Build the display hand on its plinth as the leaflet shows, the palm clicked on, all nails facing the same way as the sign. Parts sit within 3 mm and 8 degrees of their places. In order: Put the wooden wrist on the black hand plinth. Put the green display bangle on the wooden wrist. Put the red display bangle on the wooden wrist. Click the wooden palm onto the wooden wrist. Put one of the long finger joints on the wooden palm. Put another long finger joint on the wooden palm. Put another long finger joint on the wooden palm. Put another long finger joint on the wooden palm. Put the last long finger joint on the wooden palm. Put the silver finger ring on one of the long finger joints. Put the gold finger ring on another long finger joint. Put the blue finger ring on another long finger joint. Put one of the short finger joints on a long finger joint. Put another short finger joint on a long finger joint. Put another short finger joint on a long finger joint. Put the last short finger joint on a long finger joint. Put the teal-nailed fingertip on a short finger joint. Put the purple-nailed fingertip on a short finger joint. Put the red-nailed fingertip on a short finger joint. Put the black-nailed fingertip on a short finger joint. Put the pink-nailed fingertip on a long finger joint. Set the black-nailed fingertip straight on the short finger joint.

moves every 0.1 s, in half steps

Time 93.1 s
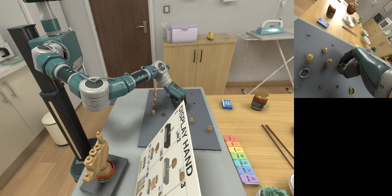C534 R527624408500600500590500457011t515532624i524559626m506558626r490540566l479539559e444569360

Rt501509497i499495498m500496498r500500497l500500497
Rt501510497i499495498m500496498l501500497
Rr500500497
Ri499494499r500500497l501501498
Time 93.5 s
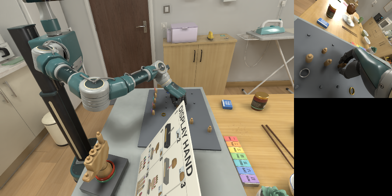C534 R527624408500600500590500457009t515534624i524558625m506557625r491540563l479539557e444569360

Ri498494498m500497499l500500498
Rt501505499i499495499m500498500r500500497l500500498
Rr500500497l500500498
R497496503l500501498
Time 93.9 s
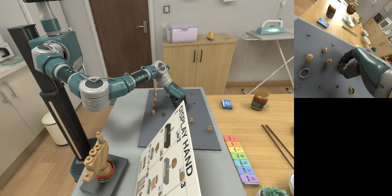C534 R527624408500600500590500457009t515534624i524558626m506557625r491540559l479540554e444569360

R497480503r499501498
R497458500
R491436489
R481422476r500502499
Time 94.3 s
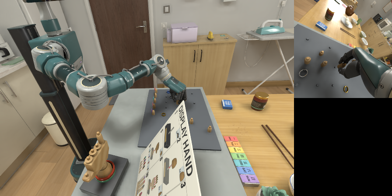C534 R526614406500600500591500457009t515534624i524558626m506557625r490541558l479541553e444566359

R470420453e469462457
R459428435502498501500e452460442
R453440422
R450452417t501508498i498495498m500498499l500501499
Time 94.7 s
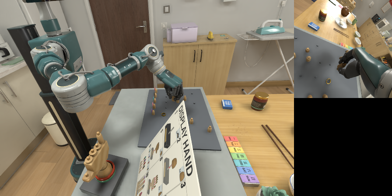C534 R517600391500600500591500458009t515534624i524558626m506557625r490542557l479541553e434558348

R448462413r500501499
R446466413
R441470412i499494498l500500499
R439470415500498500500
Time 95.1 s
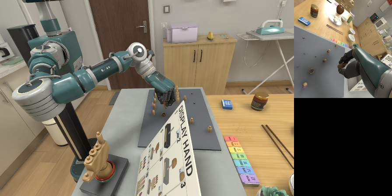C534 R505593372500600500591500458009t515534624i524558626m506557625r490543557l478542551e417555336

R435470417
R432468420
R429470423
R425470427502498501500
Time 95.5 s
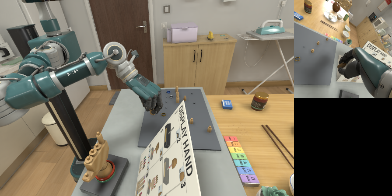C534 R491587354500600500591500459009t515534624i524558626m506557625r490543556l478542551e396551329

R420470431
R419470432
R416470435
R413470438e401490507
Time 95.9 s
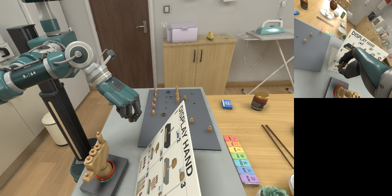C534 R473580340500600501592500460009t515534624i524558626m506557625r490543556l478542551e374547328

R412472440e402500513
R412478440500498500500e406500519
R415492442
R421508447
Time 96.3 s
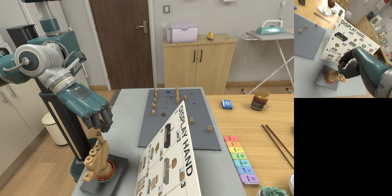C534 R454577327500600501592500461009t515534624i524558626m506557625r490543556l478542551e353546332

R448530465
R478542486
R497530497
R502510501
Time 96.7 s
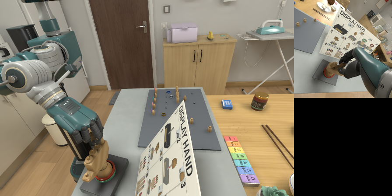C534 R449584323500600501592500461009t515534624i524558626m506557625r490543556l478542551e345546335

hold
hold
hold
hold
hold
R502500501
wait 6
R499500504
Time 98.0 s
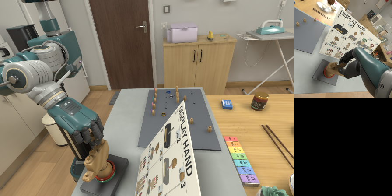C534 R450584323500600501592500461009t515534624i524558626m506557625r490543556l478542551e345546335

R499502507
R499506504
R499506502
R500504500
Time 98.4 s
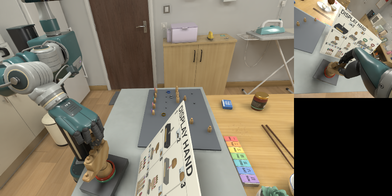C534 R449585324500600501592500461009t515534624i524558626m506557625r490543556l478542551e345546335

R503504500
R502506501
R500506503
R497506503
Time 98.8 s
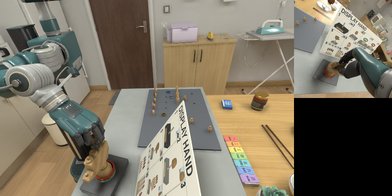C534 R450586323500600501592500461009t515534624i524558626m506557625r490543556l478542551e345546335

R499506502
R500506503
R500506503
R500504503
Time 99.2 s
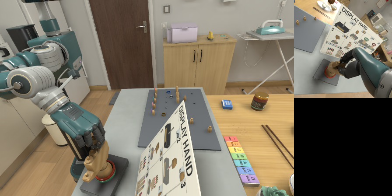C534 R450588323500600501592500461009t515534624i524558626m506557625r490543556l478542551e345546335

R500502503
R500502503
hold
R500500503
Rt502509497i498493497r500500499
hold
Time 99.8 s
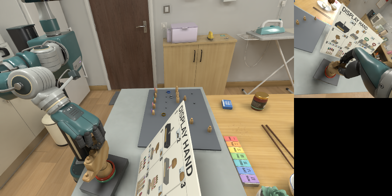C534 R450588323500600501592500461009t515534624i524558626m506557625r490543556l478542551e345546335

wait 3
Rt502508498i499493498
Rt501504499i499497499m500499500
Rt500499500i499500500m500501500
Ri500501500
Rt500498500i500502500m500502500
Rt500498500i500502500m500503500
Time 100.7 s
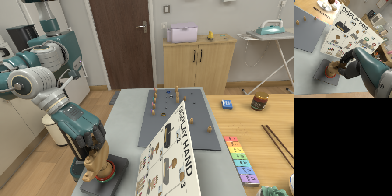C534 R450588323500600501592500461012t515532624i524560626m506559625r490543556l478542551e345546335

Rt500497500i500503500m500504500
R499498502t500496500i500505500m500507500r500499502l500499501
Ri500505500r500498506l501498505
Rr500499505l500499504
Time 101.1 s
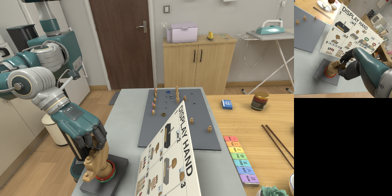C534 R450588323500600501592500461022t515528624i524565626m506565625r490542558l478540552e344546335

Rr500499503l500499503
Rr500498504l501498503
hold
Rl501499502
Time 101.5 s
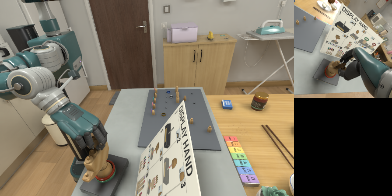C534 R450588323500600501592500461024t515528624i524566626m506567625r490540564l479538557e344546335

Rr500500502l500500501
Rt500499501i500501500m500501500l500501501
R500486503r500501501
R500466503r500501501l500501501
R506448511
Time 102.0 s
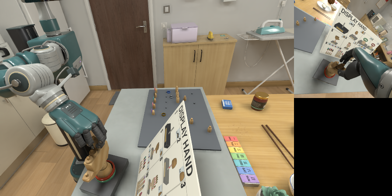C534 R450585323500600501592500461026t514527625i524567626m506567625r490540566l479539559e345545335

R517440526503500500500l500500501
R536460547
R553494567500502500500
R564518579
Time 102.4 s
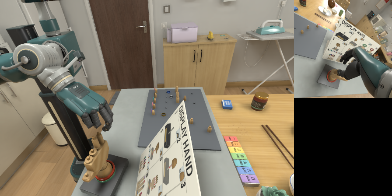C534 R457577332500600502592500460026t514527625i524567626m506567625r490540566l479539560e353545332

R564526582
R564526582500502500500
R564528582
R564528582498502499500
